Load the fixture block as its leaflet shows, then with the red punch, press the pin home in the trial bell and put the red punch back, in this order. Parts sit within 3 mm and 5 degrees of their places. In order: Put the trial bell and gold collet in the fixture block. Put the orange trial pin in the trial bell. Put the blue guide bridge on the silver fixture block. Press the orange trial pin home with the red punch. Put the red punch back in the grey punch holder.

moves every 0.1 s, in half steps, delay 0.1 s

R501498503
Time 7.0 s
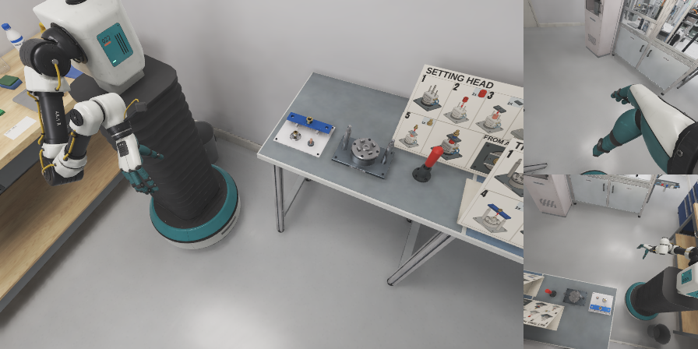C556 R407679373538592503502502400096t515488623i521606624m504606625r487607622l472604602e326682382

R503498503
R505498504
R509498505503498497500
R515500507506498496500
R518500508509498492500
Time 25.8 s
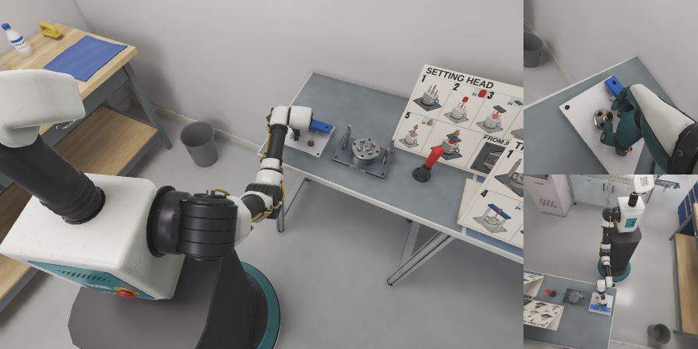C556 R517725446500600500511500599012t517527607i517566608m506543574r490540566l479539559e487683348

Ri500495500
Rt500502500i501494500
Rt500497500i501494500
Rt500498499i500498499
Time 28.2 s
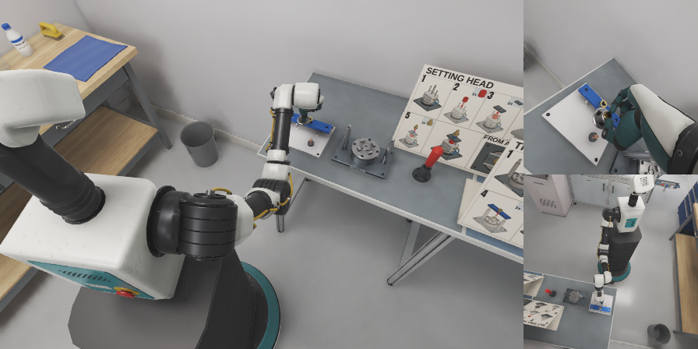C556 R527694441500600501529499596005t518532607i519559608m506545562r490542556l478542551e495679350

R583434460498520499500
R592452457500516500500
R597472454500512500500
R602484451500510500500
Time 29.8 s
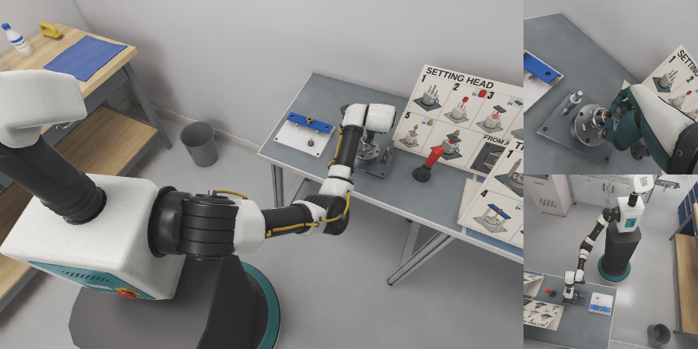C556 R579704419500600500547500588005t518532607i519559608m506545562r490542556l478542551e526669330

hold
R497496497
hold
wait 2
R499506496
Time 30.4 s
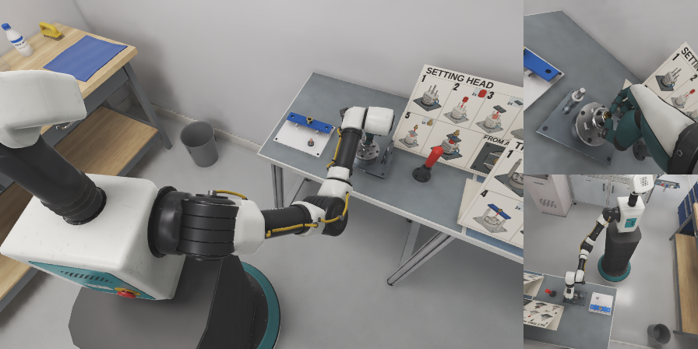C556 R579705418500600500547500588005t518532607i519559608m506545562r490542556l478542551e525670330

R502516492
R502520492
R501514496
R496510499
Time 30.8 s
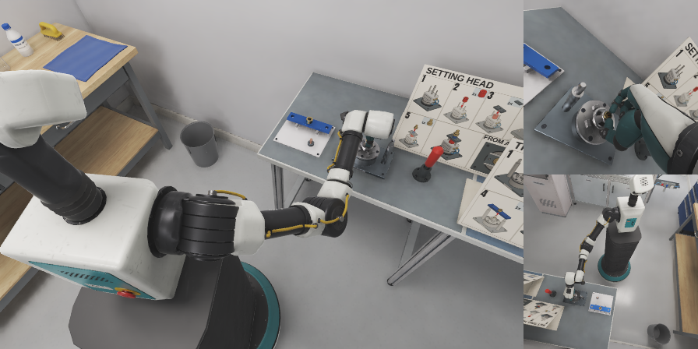C556 R580709418500600500547500588005t518532607i519559608m506545562r490542556l478542551e525670330

R496504499
R496500499
R498498499
hold
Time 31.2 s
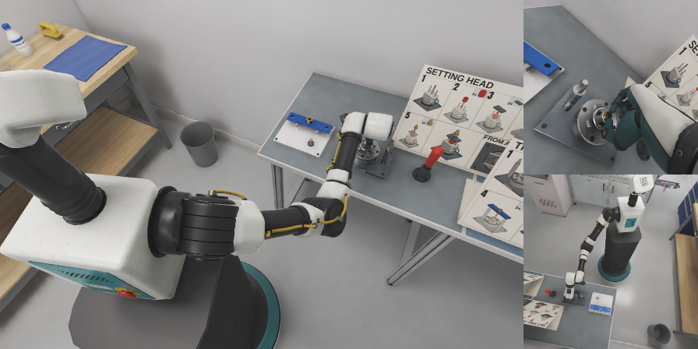C556 R580710418500600500547500588005t518532607i519559608m506545562r490542556l478542551e525671330

hold
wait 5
R497496497t500504498i501495498
Rt501500500i500499500
Rt500498500i500502500
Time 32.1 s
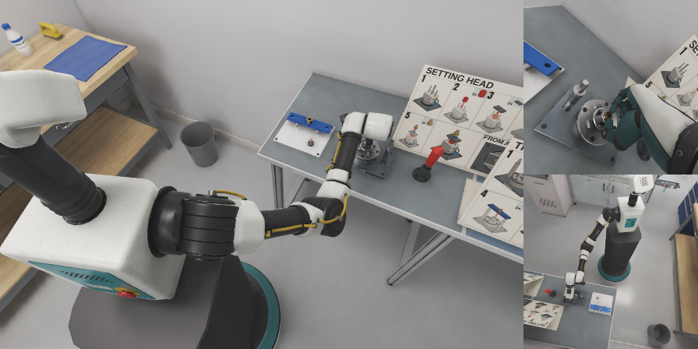C556 R580710418500600500547500588005t518532607i519559608m506545562r490542556l478542551e525671330

Rt500495501i499505500
Rt499493501i499509500m500499503r500499502l500499501
Rt499496500m500499506r500497503l501497503
Ri499503500r500499506l500499504
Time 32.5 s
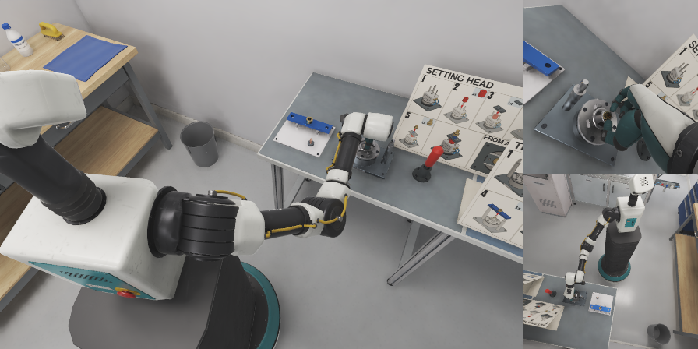C556 R580710418500600500547500588014t518526608i518566608m506545564r490542557l478541551e525671330

Rm500500506r500499504l501499503
Rm500500505r500500503l500501504
Rt500500499m500499505r500500502l501499504
Rr500500502l501499504
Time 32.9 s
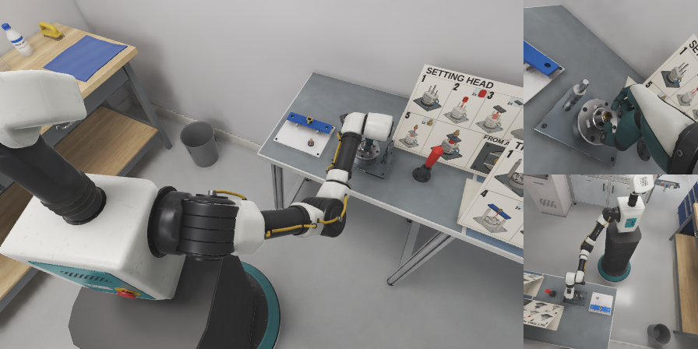C556 R580710418500600500547500588014t517526607i517567608m506544572r490540562l478540556e525671330

Rr500500502
Rr500500502l500500501
Rr500500502
Rt500498504i499504505m500500504
Rt500488514i500516515m499503521
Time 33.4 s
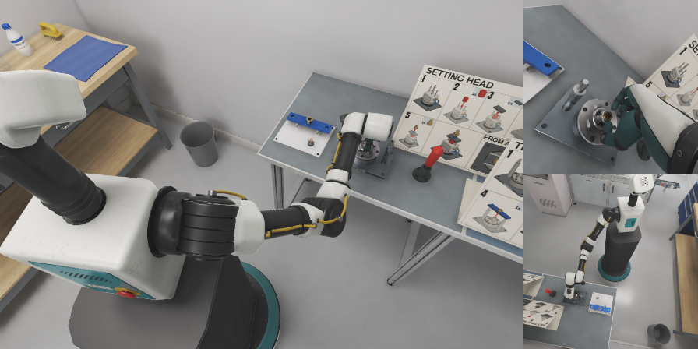C556 R580710418500600500547500588015t518526607i517568610m506543575r490540566l479539559e525671330

Rt500475518i501529516m498524542
Rt499469512i506530509m500555544
Rt500475503i506520501m501553527
Rt498487499i505509499m502538508
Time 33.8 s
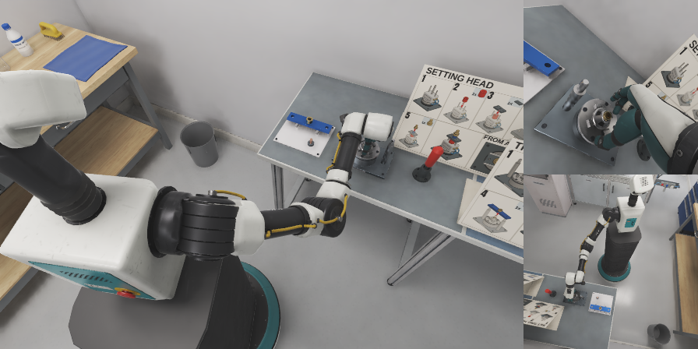C556 R580710418500600500547500588088t517494625i521603625m505590625r490540566l479539559e525671330

Rt498494498m501517500
hold
hold
hold
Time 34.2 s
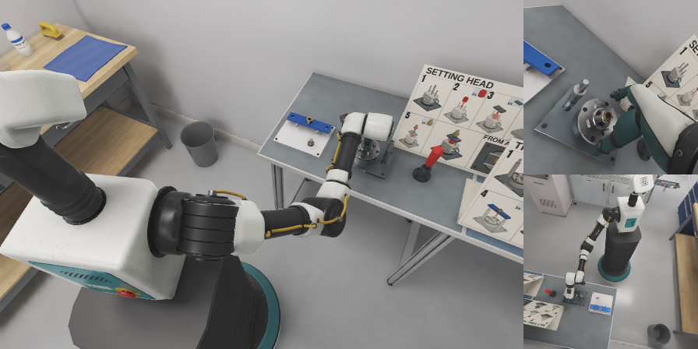C556 R580710418500600500547500588096t515488623i523604625m506607625r490540566l479539559e525671330

hold
R499478497t500517502i500489501m500489500
R499456497t500519502i500488501m500488500
R498428499t500516501i500489500m500488500
R494414498t500512500i500491499m500488500
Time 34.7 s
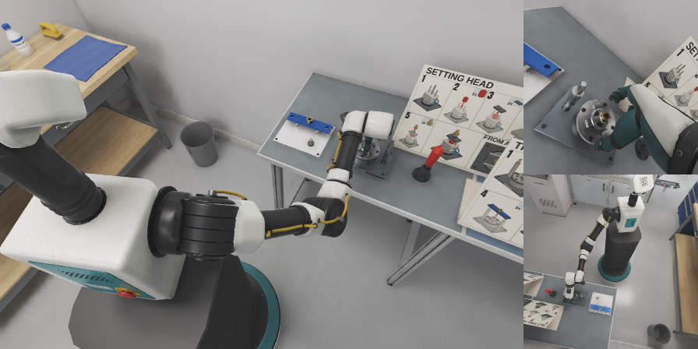C556 R580706418500600500547500588076t515504625i523593626m506596625r490540566l479539559e526669329

R492404499502500501500t500513500i500490500m500488500
R481408500t500513500i500489500m500488500
R454422506504500499500t500511500i500488500m500488500
R422444512505500497500t500509500i500489500m500488500
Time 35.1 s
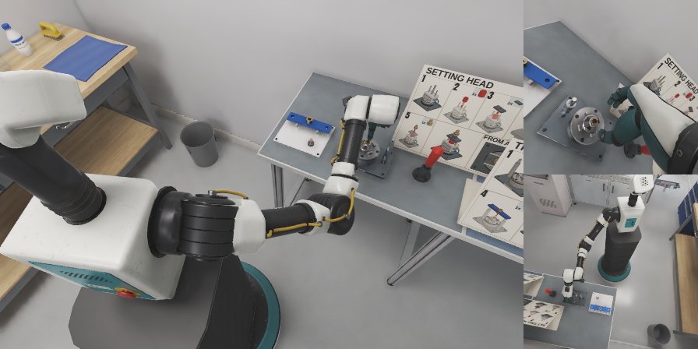C556 R578689418500600501547499588048t515518625i523581626m506581625r490540566l479539559e529665329

R398470517508500496500t500507500i500488500m500488500
R388486520510500495500t500501500i500498500m500499500
R388504520510500495500t500508498i500496499m500496499r500500498l500500499
R390514521513500494500t500501499m500498499r499500500l501500500
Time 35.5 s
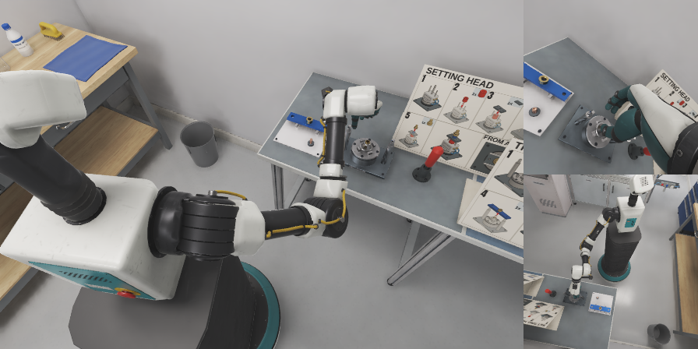C556 R559684422504600507547492588031t515525625i523570626m506571625r490540566l479539559e521674329

R398530521513500494500t500507498i500494499m500494499r500500499l500500499
R405546521513500492500t500498501i500498501m500497501r500500501l500500501
R417562521515500492500t500502500i500500501m500499500l500501500
R430572521515500492500t500496501m500501500l500500501
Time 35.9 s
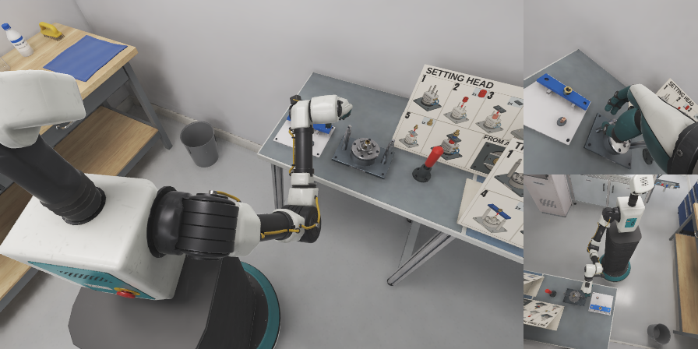C556 R541691427508598515547483587022t515529624i523566625m506566625r490540565l479539559e504686330

R444582517515500492500t500498501i501500500m501500500
R455582515515500492500m500500501
R469568511513500494500
R479548508508498494500
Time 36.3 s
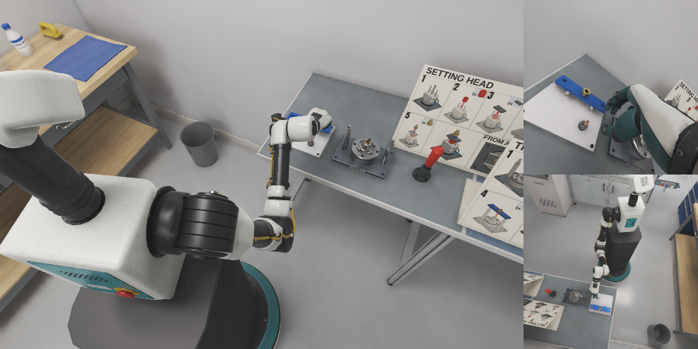C556 R531706430513596525546472584025t515527625i524567626m507567626r490540566l478539560e490693325

R488524504i499500500
R493510502503500499500
hold
hold
